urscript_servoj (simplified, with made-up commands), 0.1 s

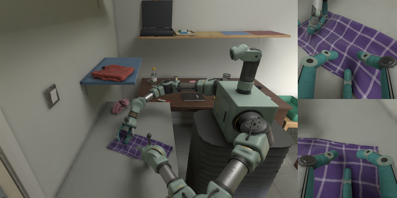R joints 79 29 -92 76 -80 41 -116, 642 -21 817, 28 71 -65, 77 -57 -29, 45, tips 0 -30 147, 26 15 147, -26 15 147. L joints 64 48 -76 112 -110 48 -95, 500 65 817, 24 -73 -64, -80 -53 30, 45, tips 0 30 146, 26 -15 146, -27 -15 147. Torso joints 265. Base. Camera 434 768 1543, 5 -88 -48, -100 -5 -2
right: servoj([1.3750, 0.5139, -1.6111, 1.3258, -1.3974, 0.7205, -2.0262])
right: rq_move(175)
right: set_thumb([0.000, -0.030, 0.147])
right: set_index([0.026, 0.015, 0.147])
right: set_middle([-0.026, 0.015, 0.147])
left: servoj([1.1084, 0.8336, -1.3291, 1.9490, -1.9170, 0.8462, -1.6622])
left: rq_move(175)
left: set_thumb([0.000, 0.030, 0.146])
left: set_index([0.026, -0.015, 0.146])
left: set_middle([-0.027, -0.015, 0.147])
set_torso([0.265])
set_base([0.000, 0.000, 0.0000])

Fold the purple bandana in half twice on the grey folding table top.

right: servoj([1.3466, 0.4486, -1.5538, 1.1911, -1.3003, 0.8614, -2.2575])
right: rq_move(170)
right: set_middle([-0.029, 0.018, 0.147])
left: servoj([1.0609, 0.8396, -1.3242, 2.0729, -2.1980, 0.8478, -1.3665])
left: rq_move(162)
left: set_index([0.027, -0.015, 0.146])
left: set_middle([-0.038, -0.014, 0.148])
set_base([0.000, 0.000, -0.0001])
